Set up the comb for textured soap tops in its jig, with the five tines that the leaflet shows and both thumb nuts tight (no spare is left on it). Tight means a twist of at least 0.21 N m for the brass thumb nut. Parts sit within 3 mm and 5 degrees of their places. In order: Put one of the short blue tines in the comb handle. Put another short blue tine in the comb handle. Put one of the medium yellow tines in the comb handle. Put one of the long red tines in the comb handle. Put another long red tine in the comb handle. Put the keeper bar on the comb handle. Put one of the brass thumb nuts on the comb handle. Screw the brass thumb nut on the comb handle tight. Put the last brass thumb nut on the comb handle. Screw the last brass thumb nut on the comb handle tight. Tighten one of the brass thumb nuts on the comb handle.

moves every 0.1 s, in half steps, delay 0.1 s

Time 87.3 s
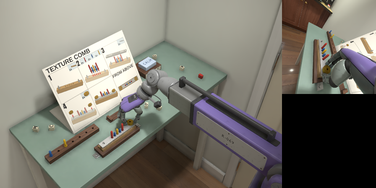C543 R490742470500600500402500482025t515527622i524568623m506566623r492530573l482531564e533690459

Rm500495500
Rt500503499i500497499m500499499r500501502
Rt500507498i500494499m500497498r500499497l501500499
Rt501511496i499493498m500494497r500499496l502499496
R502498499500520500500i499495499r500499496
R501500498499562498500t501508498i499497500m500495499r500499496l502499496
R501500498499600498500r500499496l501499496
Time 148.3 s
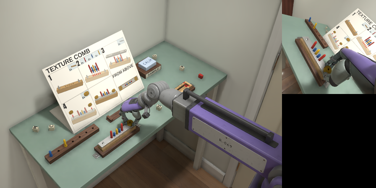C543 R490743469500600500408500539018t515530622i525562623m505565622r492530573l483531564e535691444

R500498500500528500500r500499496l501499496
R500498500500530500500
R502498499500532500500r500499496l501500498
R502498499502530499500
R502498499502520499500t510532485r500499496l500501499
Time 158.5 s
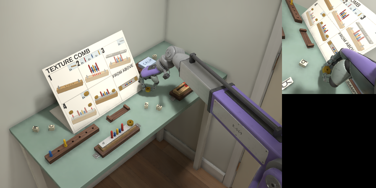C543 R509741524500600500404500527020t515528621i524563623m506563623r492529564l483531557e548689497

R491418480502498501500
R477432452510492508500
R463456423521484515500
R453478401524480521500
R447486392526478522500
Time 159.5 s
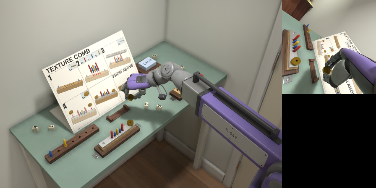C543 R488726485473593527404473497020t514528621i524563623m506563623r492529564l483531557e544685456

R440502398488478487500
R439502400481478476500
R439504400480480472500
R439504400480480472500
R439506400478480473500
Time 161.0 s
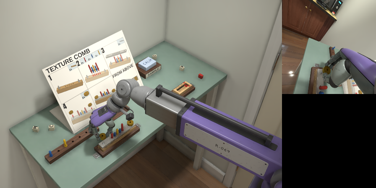C543 R465735444500600500404500473020t515528621i523563623m506563623r492529564l483531557e511684440

R501528502
R502528501
R502522499
R502516499
R502508499
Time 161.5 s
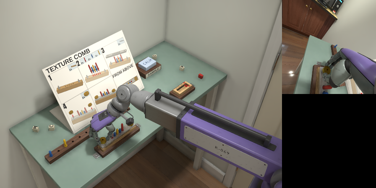C543 R464741444500600500404500473020t515528621i523563623m506563623r492529564l483531557e510689440

hold
hold
R502500501500544500500
R502500501500590500500
R502500501502616499500
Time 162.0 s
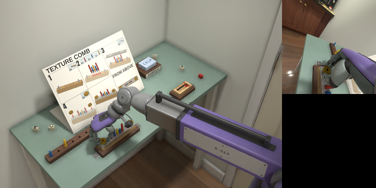C543 R464742444501600500400501499020t515528621i524563623m506563623r492529564l483531557e513690434

R502500501502620499500
R502500501502618499500
R502500499502620501500
R502500501502620499500
R502500501502620499500
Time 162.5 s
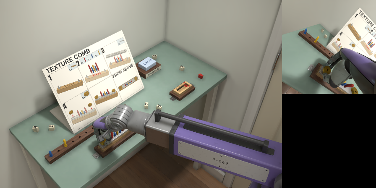C543 R465742444500600499445501584020t515528621i524563623m506563623r492529564l483531557e506689414

R501500502502620499500t501514496
R502498501504614499500
R502498501503576497500
R502498501501534498500
hold
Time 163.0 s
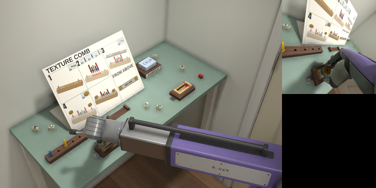C543 R465742444500600500516500599020t514528621i523563623m506563623r492529564l483531557e488690408

hold
R502500499t502511497i499494499m500495498
R501500498498492499500t501504499i500498499m500498499r500500499
R501502498498454499500t500499500i500501500m500501500r500500499l500500499
R502502499498414501500i500501500r499500500l499500500
R504500499500388500500t499499500r499500500l500500501
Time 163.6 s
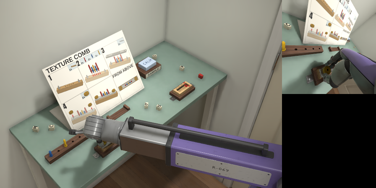C543 R464742444501600499497501600023t514527621i524564623m506565623r492529564l483531556e495690409

R504498499501382502500t500499500i500501500m500501500r500500501l501500501
R502496501501382502500t500498500i500502500m500502500r501500500l501500500
R502496501499382502500t500499500i500502500
R503496503499380502500i500502499r500500499
R503496503499382504500t500501500r499500500l500500501
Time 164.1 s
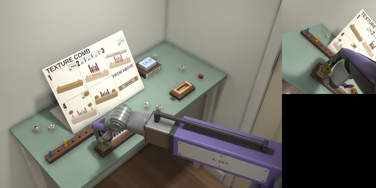C543 R465742444503600500410502544027t514525621i524567624m506567623r493529565l483531556e512690422

R503496503499382504500i500503500m500502500r499500503l500499504
R501496502497388503500r499501505l500499505
R501496502497424503500t501500500i500501499r500501506l500501508
R501496502497466503500t501500501m501501500r500501506
Rr500502505l500501504
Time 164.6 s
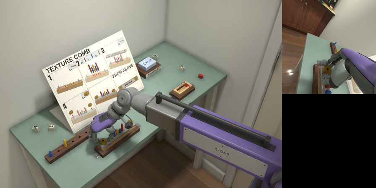C543 R465742444500600501403501475028t514526621i524570623m506569623r492530571l482531563e511690440

Rr500501503l500501502
R502498499r499501503l500501502
Rt500504500i500499500m500496500r499500503l500501505
Rt500506500i500497500m500495500
Rm500495500
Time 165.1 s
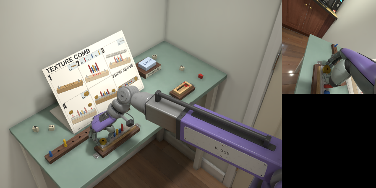C543 R465742444500600500404500473024t514528623i524568623m507566623r491531578l482532569e511690440

Rt501500500i500497501m500495500
Ri500497500m500500499
Ri500495499m500500499
Rt500505499i500498500m500497499
Rt501510498i499496500m499494499r500500497l500500499
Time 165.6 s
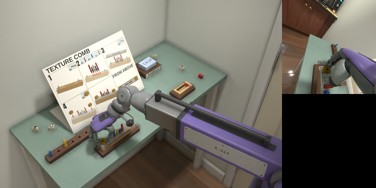C543 R464742444500600500404500473023t515527623i524566623m507565623r491531578l482532570e511690440

Rt501510497r501499496l501499496
Rt501510497i499495499m500494498r501499496
R502500499500524500500t501510497r500499496l502499496
R502500499499566498500i499495499r500499496l501500496
R504498499502602499500r500499496l501499496
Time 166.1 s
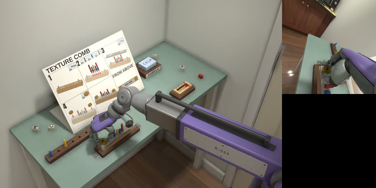C543 R465742444501600500400501491021t514529622i524565623m507564623r492530573l483531564e512690436

R502498499502618499500t502512497i499494499r500499496l501499496
R502498499502618501500m499493498r500499496l501500496
R500498500502620501500t503513496i499493498r500499496
R500500500502620501500r500499496l500500498
R500498500502620499500t504514496r500500496
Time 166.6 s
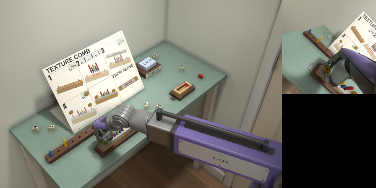C543 R465742444501600499438501578020t514529622i524565623m506563623r492528568l484531558e508690415

R500498500502620499500l500500499
R498498501502620499500
R498498501504596499500r500500497
R498498501503554497500
hold
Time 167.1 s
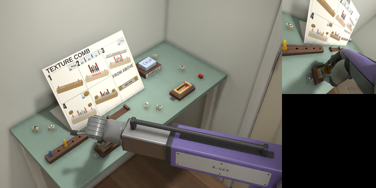C543 R465742444500600500515500599020t514529622i524565623m506563623r492528565l483531556e488690408

hold
hold
R501498502498498501500t502507498i499497499m500497498r500500499
R501498502498490501500t500499500i500499500m500499500r500500501
R501498502498454501500i500501500m500501500r499500500
R500498500500414500500r500500499
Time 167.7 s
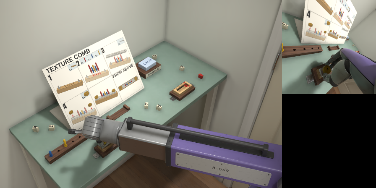C543 R465742444501600499512501599023t513527622i524566623m506564623r492528566l483531556e490690409

R502498499501388502500t500499500i500501500m500501500r500500499
R504498499501382502500i500502500
R504498501499380502500t500497500i500503500m500503500
R502496501499380502500i500502500m500503499
R503496503499382504500i501500500m500503499
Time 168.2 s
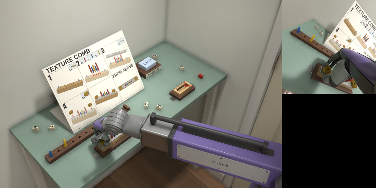C543 R465742444502600499427502569028t514525622i524568623m505568624r492528565l483531556e510690419

R503496503499382504500i500499500r500500503l500500502
R503498503499380502500t501501500i499500500r500500505l499500509
R501496502499388502500i500501500m501500500r499502508l499500506
R501496502497424503500i500501500r499502506l500500506
Rr500502505l500501506
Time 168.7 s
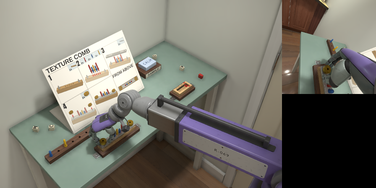C543 R465742444501600502402501480029t514525622i524569623m506570623r492529572l482531563e511690439

Rr500501503l500501503
Rr500501503l500501502
Rl500501502
Rt500505499i500498500m500497500l500501504
Rt500507499i500496500m500495500
hold
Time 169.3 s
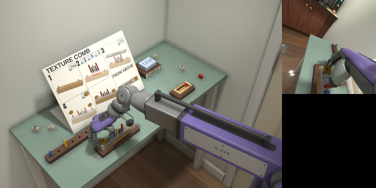C543 R465742444501600500404501473026t515527622i524568623m506568623r491531578l482532569e511690440

Rt501500500i500496500m500495500
Rt501503499i500499500m500499499
Rt501508497i499498499m500497498r500499497l500500499
R502498499t501513496i499496499m500495498r500499496l501499496
Rt501513496i499495499r500499496
R500498500500524500500t501512497r500499496l502499496
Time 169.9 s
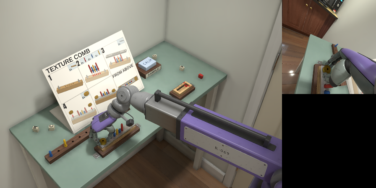C543 R465742444501600500404501473021t515529622i523566623m507565623r492530575l483531567e511690440

R500498500500566500500r500499496l502500496
R502498499502600499500r500499496l501500496
R502498499502616499500m499495498r500499496l501499496
R502498499502618501500r500499496l500499496
R500498500502620501500r500499496
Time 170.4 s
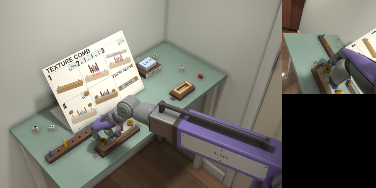C543 R465742444501600499417502556021t514530622i524566623m506565622r492529570l484530559e512690423

R500498500502620501500r500499496
R501498502502620499500r500500496l500501499
R501498502504622499500
R501498502503620497500
R501498502504596499500r500500497l500500499
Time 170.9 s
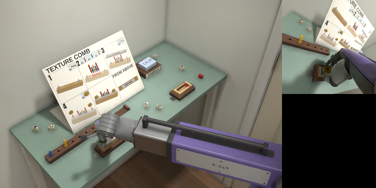C543 R465742444500600499492501600021t514530622i524566623m506565622r492528566l483531557e494690409

R501498502502554499500
hold
hold
R502498501499500498500
hold
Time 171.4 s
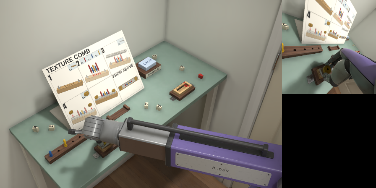C543 R465742444500600500516500599021t513530622i524566623m506565622r492528565l483531556e488690408

hold
hold
hold
R503498503t504511497i499495499r500501498l501500501
hold
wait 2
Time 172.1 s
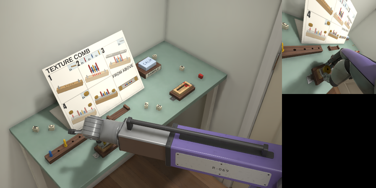C543 R465742444500600499516501599021t514529622i523565623m506565622r492529564l483531556e488690408

Rt501506498i500498499m500498499r500500499
R503498503502492501500t499500500i501500500m500501500r500499500l500500499
R503498503501454502500t500499500i500501500r500499500l500500499
R502498501500412500500m500501500r499500500l500500501
R504498501500388500500t501500500i499502500m500501500r500501500l500500501
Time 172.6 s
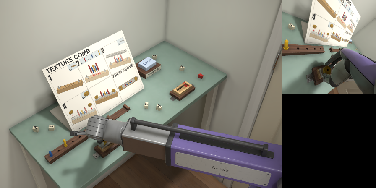C543 R464742444500600499488501599025t515526622i524566623m506566622r492528564l483531555e495690409

R504498501501382502500i500502500m500502500
R502498501499382502500t500499499m500502500
R502496501499380502500
R503496503499382504500m500501500r500500502l500500502
R503496503499382504500t500499500i500501500m500501500r499500503l500501505
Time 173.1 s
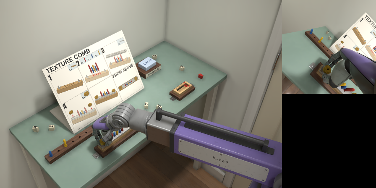C543 R465742444502600500410502544028t515526621i524568623m506568622r492529565l483531556e512690423

R501496502499382502500r499501510l500499508
R501494502499386502500l500500509
R501494502497424505500l500500504
R501496502497466503500r500501503l500501503
R502498499r500501502l500501502
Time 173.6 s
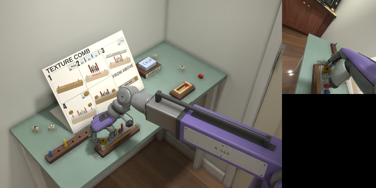C543 R465742444500600501404500474029t515525622i524569623m506569622r492530575l483531566e511690440

Rr500501502l500502505
Rm501501500
hold
hold
R501498498l500500501
hold
